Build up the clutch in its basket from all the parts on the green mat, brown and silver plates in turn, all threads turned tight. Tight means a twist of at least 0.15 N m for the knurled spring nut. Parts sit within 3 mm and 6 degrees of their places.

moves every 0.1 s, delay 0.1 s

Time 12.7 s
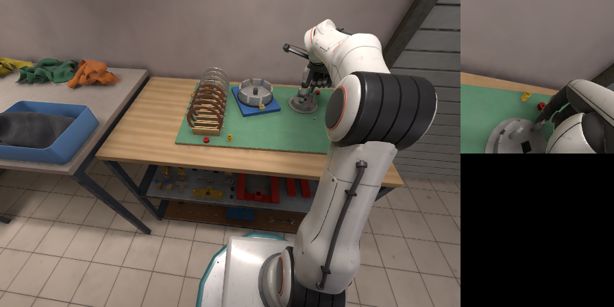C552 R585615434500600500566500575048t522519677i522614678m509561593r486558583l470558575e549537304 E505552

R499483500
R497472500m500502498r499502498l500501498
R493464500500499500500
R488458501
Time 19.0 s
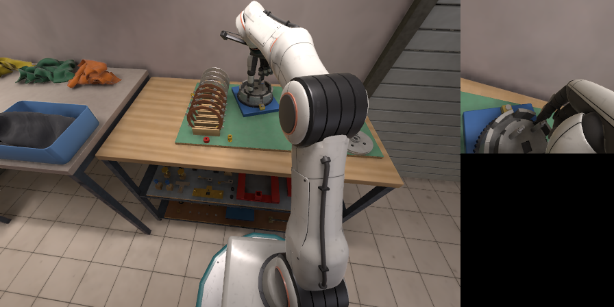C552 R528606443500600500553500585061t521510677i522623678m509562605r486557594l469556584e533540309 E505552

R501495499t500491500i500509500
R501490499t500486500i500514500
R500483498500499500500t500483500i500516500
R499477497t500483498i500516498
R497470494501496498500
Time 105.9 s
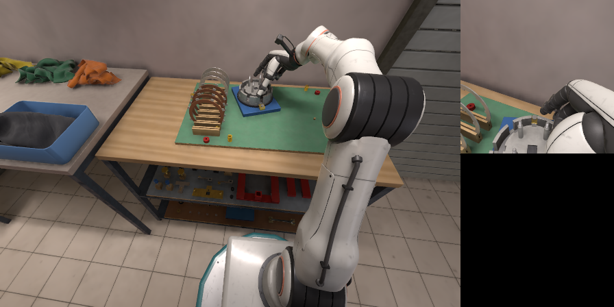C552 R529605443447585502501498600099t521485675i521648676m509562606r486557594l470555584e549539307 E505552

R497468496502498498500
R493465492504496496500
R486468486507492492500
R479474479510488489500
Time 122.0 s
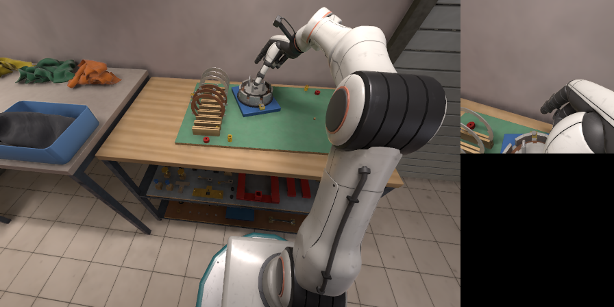C552 R526592442449585510506492600099t522485675i521648676m509562605r486557594l470555584e547535301 E505552

R471491493513479483500
R469496493515478482500
R468498493515478482500
R468499492515477481500
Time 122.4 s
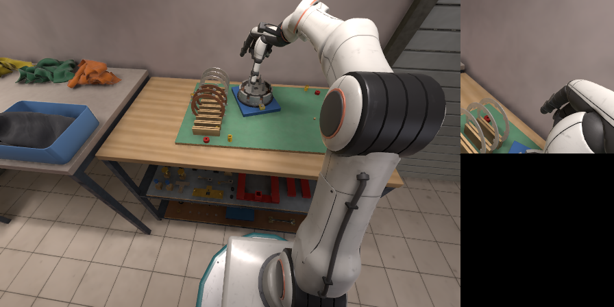C552 R515587440469594516472475593099t522485675i521648676m509562605r486557594l470555584e543534298 E505552

R469499491515477481500
R469499491515478482500
R469500491515478482500
R469500491515477481500
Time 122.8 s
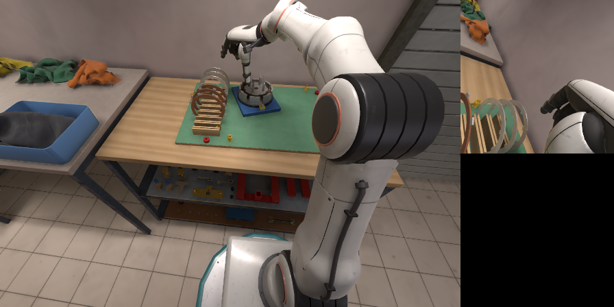C552 R505591434490595531434470570099t522485675i521648676m509562605r486557594l470555584e543536291 E505552

R470500491515477481500
R471501491515477482500
R472503491514478482500
R477508492512481484500
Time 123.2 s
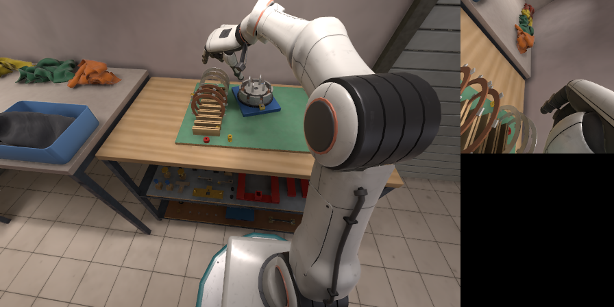C552 R491591431504584554406484531099t522485675i521648676m509562605r486557594l470555584e539535288 E505552

R482513494510485488500
R488515496506489492500
R493515497503494496500
R498513498501497499500
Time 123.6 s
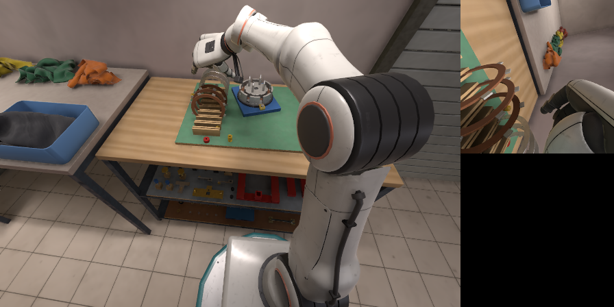C552 R484595430506576565401498511099t522485675i521648676m509562605r486557594l470555584e537535288 E505552

R501508499
R501503499
hold
hold
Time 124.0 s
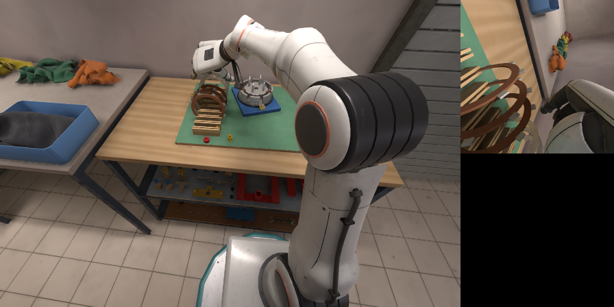C552 R483600430505575566400499508099t522485675i521648676m509562605r486557594l470555584e537535289 E505552

hold
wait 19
R501501499
R501504499
R500508500501500500500
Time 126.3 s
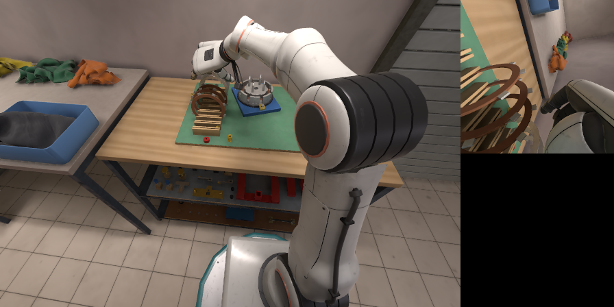C552 R483601430505575566400499508099t522485675i521648676m509562605r486557594l470555584e537535289 E505552

R500511502
R500515503
R500517504500501500500
R501516505
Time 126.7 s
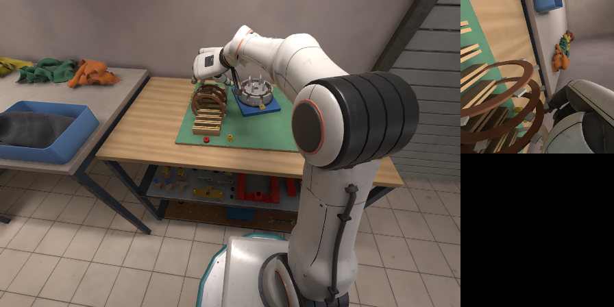C552 R483608432506575566400499509099t522485675i521648676m509562605r486557594l470555584e536536291 E505552

R501514505
R502510505
R501507504
R501504503
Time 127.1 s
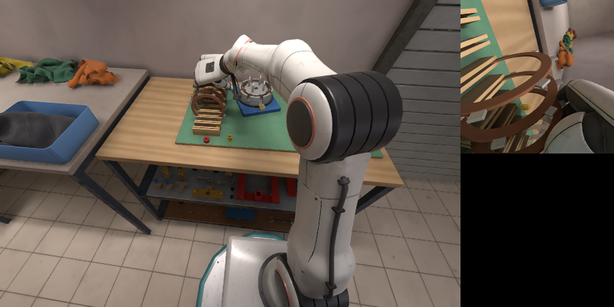C552 R483613434506575566400500509099t522485675i521648676m509562605r486557594l470555584e536537294 E505552

R501502502
R500502501t499500500
R500502501i501500500
hold
Rt500501500
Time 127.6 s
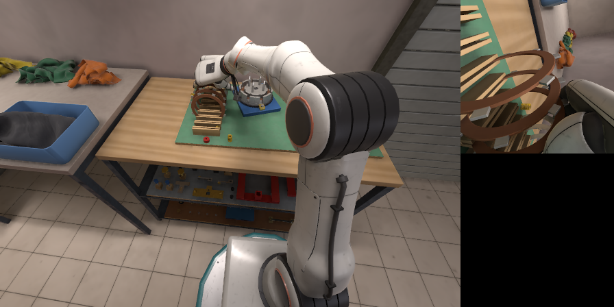C552 R483613435505575566400499509101t521483675i522649676m509562605r486557594l470555584e536538295 E505552

Rt500502500
Ri500499500
Rt500502500
Rt500505502i500492503
Rt500511504i499487504m500500499r500500499l501501499
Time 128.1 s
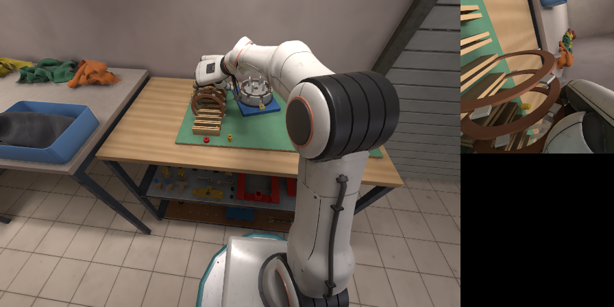C552 R483613435505575567400499509101t521483674i522648676m509562605r486557594l470555584e536538295 E505552

Rt500511504m500500496r500501496l501501497
Rm500500495r500500496l501501496
R501502502500500499500m500500496r500500496
Rm500500497r500501497l500500498
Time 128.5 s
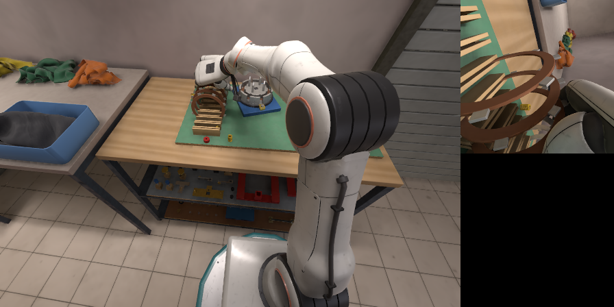C552 R482613434505574567400499509093t521487676i521640679m509562601r486557590l470556581e536538295 E505552

R502502501t499508502i501495501m500500497r500501497l500501498
Rt499510503i501494501m500500497r500501497l500501498
hold
Rt499512503i500493501m500500497r499501497l500500498
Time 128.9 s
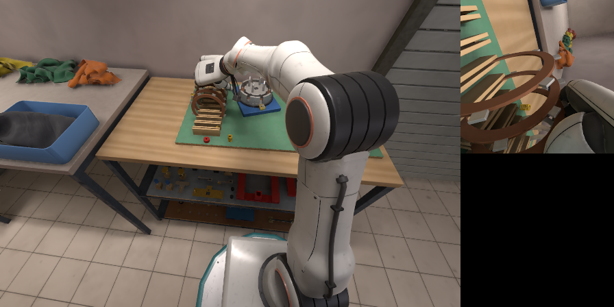C552 R482613434505574567400499509093t521487676i521639679m509562597r486558586l470557578e536538295 E505552

hold
Rt499513503i500492501m500501497r500501497l500501498
hold
Rt500515504i501490502m500501498r500501498l501501498
hold
R503500501t500517504i501488502m500500498r499501498l500501498
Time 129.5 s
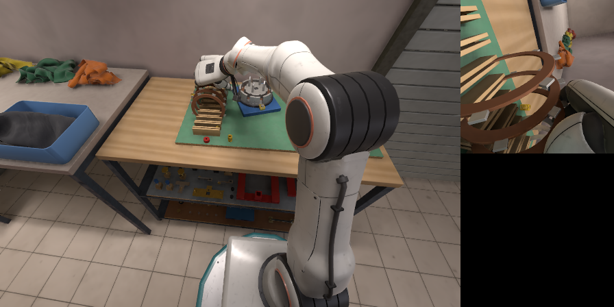C552 R482613434505574567400499509093t521487676i522639679m509564592r486560582l469559575e536538295 E505552

R503497502
R503492501i500489502m500500498r500501498l500500498
R503488501
R502487501
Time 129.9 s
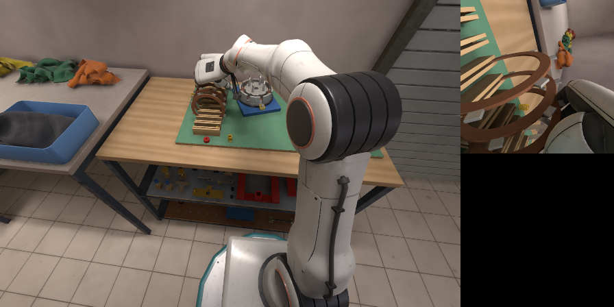C552 R482611434505574567400499509090t522489676i522637680m509563590r486560580l469559573e536537294 E505552

R502490501t499518504m500501499
R502495500
R501498499
Rt501512502r499501499
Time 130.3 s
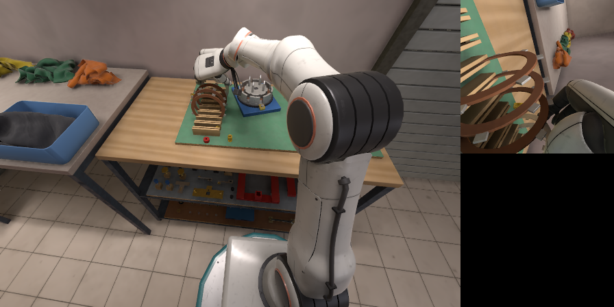C552 R483607435506574567400500509081t519495678i521631681m509564589r486560580l469559572e536537294 E505552

hold
Rt503510502i500497500
Rt501504501i500499500
Rt500499500i500501500r501500500
Rt500499500i500502500
